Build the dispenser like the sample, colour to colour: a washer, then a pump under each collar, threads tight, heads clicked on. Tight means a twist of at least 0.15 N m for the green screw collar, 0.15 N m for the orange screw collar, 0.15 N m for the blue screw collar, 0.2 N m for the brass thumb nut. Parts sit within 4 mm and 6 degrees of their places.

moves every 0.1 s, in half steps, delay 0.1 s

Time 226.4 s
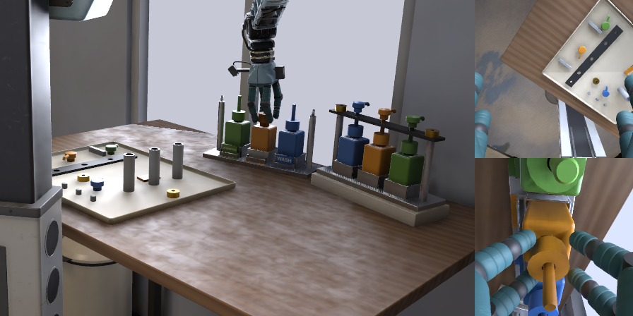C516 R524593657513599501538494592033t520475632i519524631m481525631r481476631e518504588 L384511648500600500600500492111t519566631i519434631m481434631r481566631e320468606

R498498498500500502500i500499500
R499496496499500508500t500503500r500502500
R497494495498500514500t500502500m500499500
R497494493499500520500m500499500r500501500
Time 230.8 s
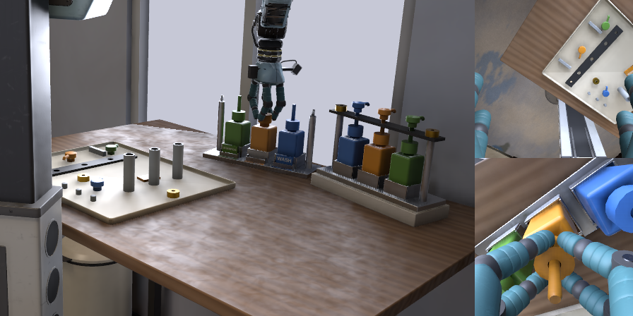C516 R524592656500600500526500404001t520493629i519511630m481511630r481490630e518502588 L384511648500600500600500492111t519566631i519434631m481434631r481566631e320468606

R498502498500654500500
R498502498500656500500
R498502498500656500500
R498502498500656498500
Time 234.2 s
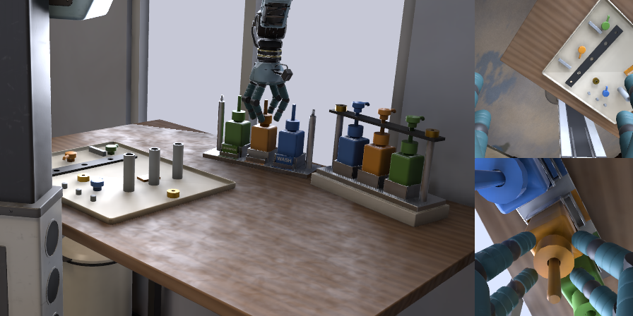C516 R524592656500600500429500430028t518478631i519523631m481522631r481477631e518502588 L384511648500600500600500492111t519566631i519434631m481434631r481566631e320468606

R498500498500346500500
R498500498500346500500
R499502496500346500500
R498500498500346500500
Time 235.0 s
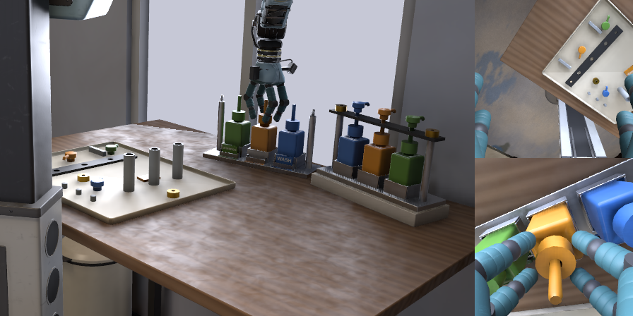C516 R524592656500600500578500438028t518478631i519523631m481522631r481477631e518504587 L384511648500600500600500492111t519566631i519434631m481434631r481566631e320468606

R498500498500346500500
R499500496500346500500
R498502498500344502500
R498500498500344502500
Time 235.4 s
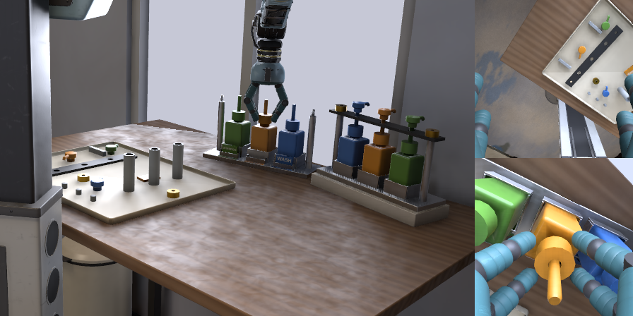C516 R524592656500600500598500517028t518478631i519523631m481522631r481477631e519504587 L384511648500600500600500492111t519566631i519434631m481434631r481566631e320468606

R498500498500344500500
R498500498500346500500
R498500498500372500500
R498500498500416500500
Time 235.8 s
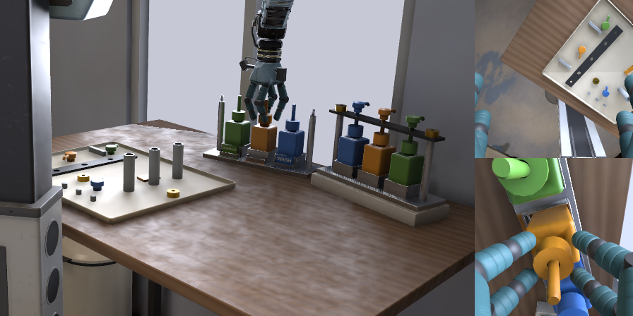C516 R524592656500600500554500584028t518478631i519523631m481522631r481477631e519505586 L384511648500600500600500492111t519566631i519434631m481434631r481566631e320468606

R498500498
hold
R498500498500496500500
hold
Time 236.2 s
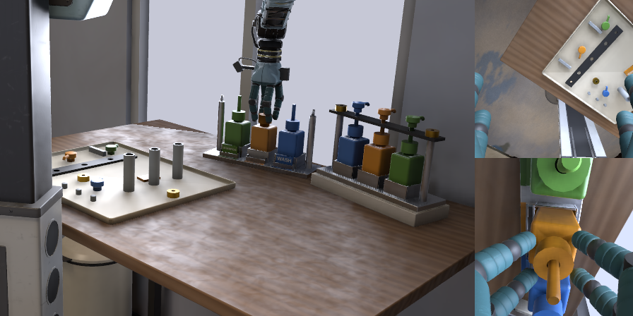C516 R524592656500600500538500593028t518478631i519523631m481522631r481477631e519505586 L384511648500600500600500492111t519566631i519434631m481434631r481566631e320468606

R498500498
hold
Rt500505500i500494500m500495500r500505500
hold
Rt500505500m500495500r500505500
Rt500505500i500494500m500495500r500505500
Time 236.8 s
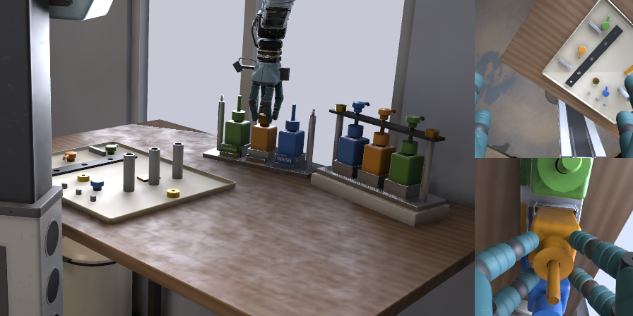C516 R524592656500600500538500593020t518482631i519518631m481519631r481481631e519505586 L384511648500600500600500492111t519566631i519434631m481434631r481566631e320468606

Rt500505500i500494500m500495500r500505500
Rt500505500i500494500m500495500r500505500
Rt500501500i500499500m500497500r500501500
Rt500507497i500488495m500488495r500512495
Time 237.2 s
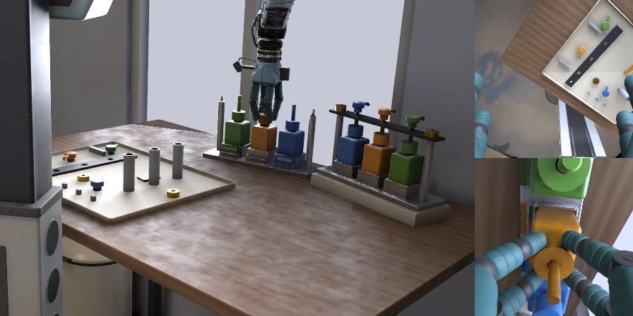C516 R524592656500600500538500593011t518486632i519514632m481515632r481484632e519505586 L384511648500600500600500492111t519566631i519434631m481434631r481566631e320468606

Rt500515493i500477488m500477488r500524488
Rt500520489i500469481m500469481r500532481
R498500498500508500500i500472483m500471483r500530482
R498500498500546500500r500529483
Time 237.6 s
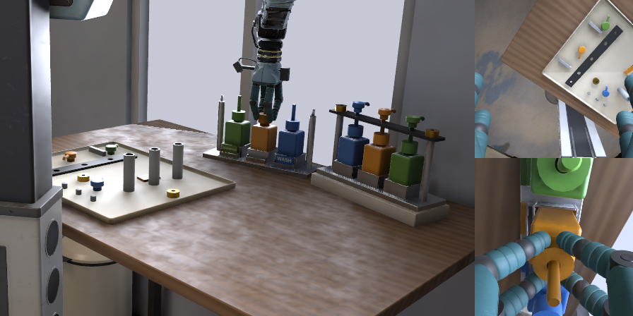C516 R524592656500600500538500592002t519491629i519510630m481511630r481489630e519505586 L384511648500600500600500492111t519566631i519434631m481434631r481566631e320468606

R496502497500592500500t499516492r500528484e493492507
R496502497500630500500
R496502497500648498500
R498502498500654498500
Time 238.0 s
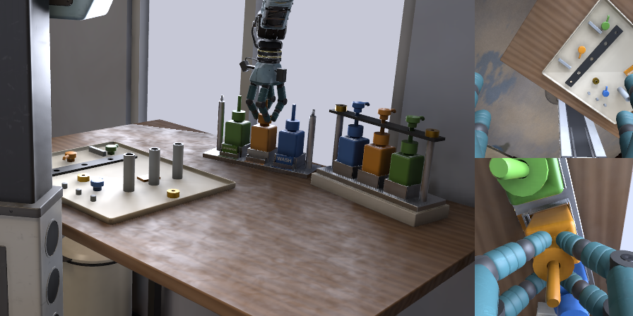C516 R524593656500600499583500556002t519491629i519510630m481511630r481489630e518504587 L384511648500600500600500492111t519566631i519434631m481434631r481566631e320468606

R498500498500654498500
R498500498502654500500
R498500498502654500500
R498500498502656500500
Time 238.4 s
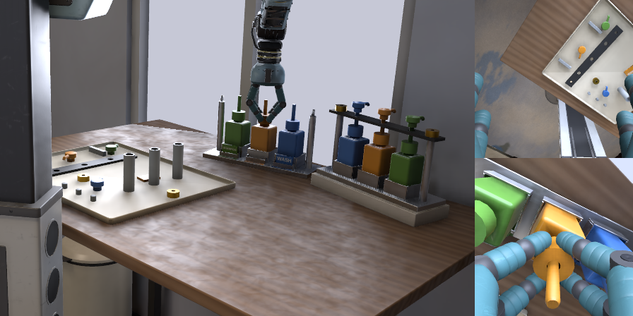C516 R524593656500600500597500476002t519491629i519510630m481511630r481489630e518504587 L384511648500600500600500492111t519566631i519434631m481434631r481566631e320468606

R498500498500656498500
R498500498500656498500
R496500497500656498500e495492507
R496500497500654500500
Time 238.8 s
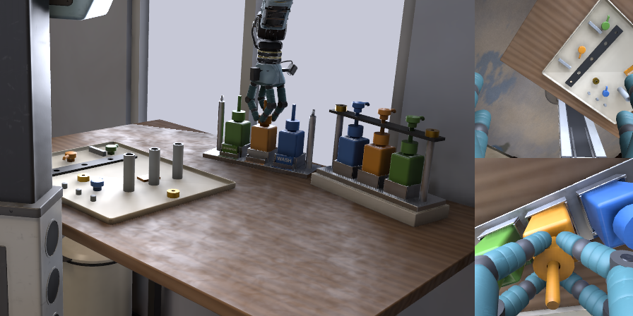C516 R524593656500600500546499411002t519491629i519510630m481511630r481489630e518504587 L384511648500600500600500492111t519566631i519434631m481434631r481566631e320468606

R498500498500654500500
R498500498500654500500
R498500498500656498500
R498500498500656498500
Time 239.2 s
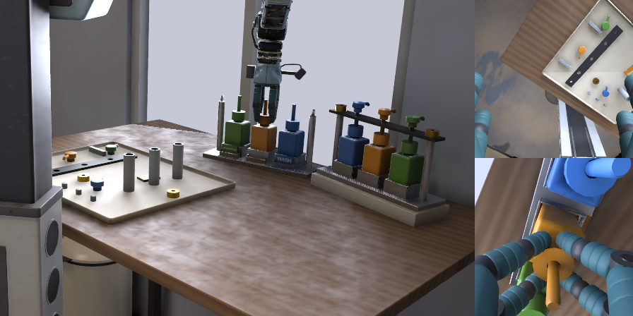C516 R524593656500600500464500407002t519491629i519510630m481511630r481489630e518503588 L384511648500600500600500492111t519566631i519434631m481434631r481566631e320468606

R498500498500656498500
R498500498500656500500
R498500498502656500500e495490507
R498500498502654500500
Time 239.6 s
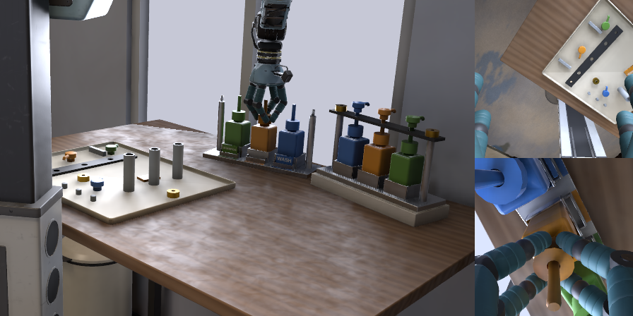C516 R524593656500600500406500465002t519491629i519510630m481511630r481489630e518502588 L384511648500600500600500492111t519566631i519434631m481434631r481566631e320468606

R499500496500654498500
R499500496500654500500
R498500498500648500500i501473483m501473484r501527484
R498500498500608500500
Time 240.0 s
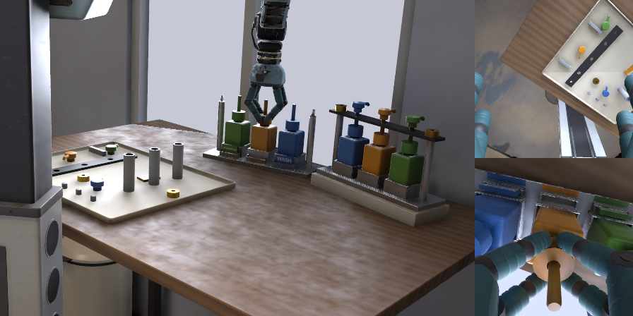C516 R524593656500600500411500546002t519491629i519510630m481510630r481489630e517501589 L384511648500600500600500492111t519566631i519434631m481434631r481566631e320468606

R498500498500564500500i501473483m501473484r501527484
Ri501473483m501473484r501527484
Ri501473483m501473484r501527484
Ri501473483m501473484r501527484
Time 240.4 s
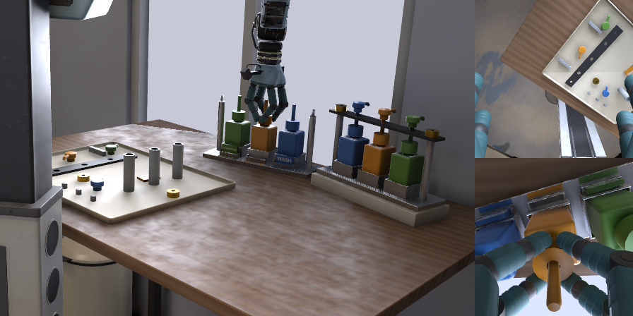C516 R524593656500600500428500569002t519491629i519509630m481510630r481489630e517501589 L384511648500600500600500492111t519566631i519434631m481434631r481566631e320468606

Ri501473483m501473484r501527484
Rt499508497i501485493m501486493r501515493
Rt499500500i500501500m500501500r500501500
Rt500498500i500502500m500502500r500498500
Rt500496500i500503500m500503500r500497500
Rt500492500i500508500m500507500r500493500
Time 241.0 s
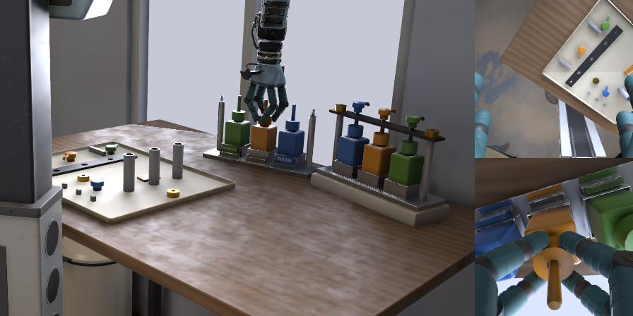C516 R524593656500600500428500569008t520488630i519513630m481513630r481486630e517501589 L384511648500600500600500492111t519566631i519434631m481434631r481566631e320468606

Rt499490501i500510500m500509501r500491500
Rt499490501i500511500m500510501r500490500
Rt499496501i500506501m500505501r500496501
R498500498500474500500i500501501m500501501
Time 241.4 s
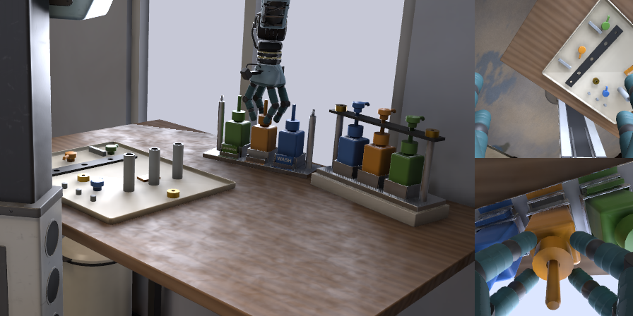C516 R524593656500600500428500569029t519477631i519523630m481523631r481477630e517501589 L384511648500600500600500492111t519566631i519434631m481434631r481566631e320468606

R498498498500430500500
R498498498500386500500m500499500r500501500
R498498498500360500500
R499500496500350500500
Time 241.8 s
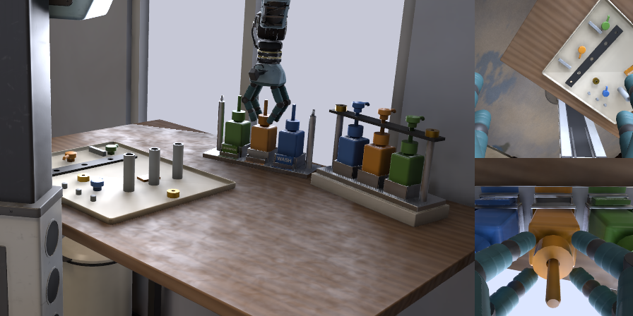C516 R524593656500600500404500527028t518478631i519522631m481522631r481477631e517501589 L384511648500600500600500492111t519566631i519434631m481434631r481566631e320468606

R499500496500346500500
R498500498500346500500
R498500498500344500500
R498500498500344500500
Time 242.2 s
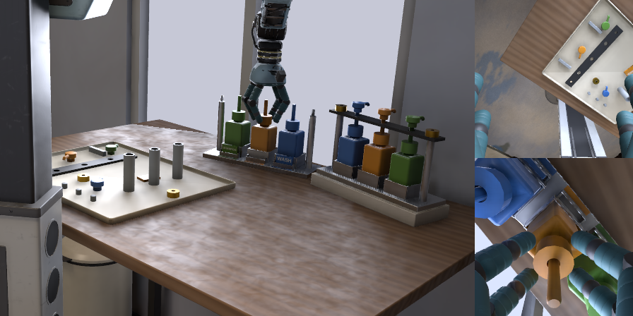C516 R524593656500600500415500447028t518478631i519522631m481522631r481478631e518502588 L384511648500600500600500492111t519566631i519434631m481434631r481566631e320468606

R498500498500344500500e498502502
R498500498500346500500
R498500498500346500500
R498500498500346500500
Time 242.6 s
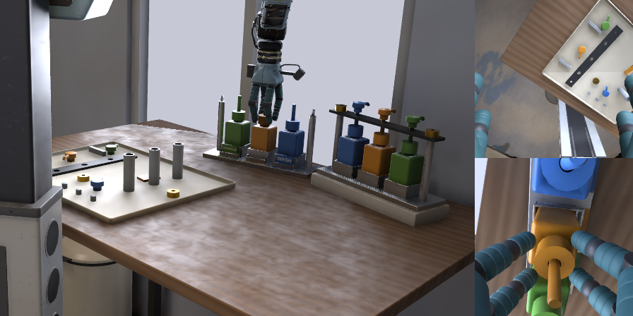C516 R524593656500600500484500401028t518478631i519522631m481522631r481478631e518503588 L384511648500600500600500492111t519566631i519434631m481434631r481566631e320468606

R498500498500346500500
R498500498500344500500
R498500498500344500500
R498502498500344502500
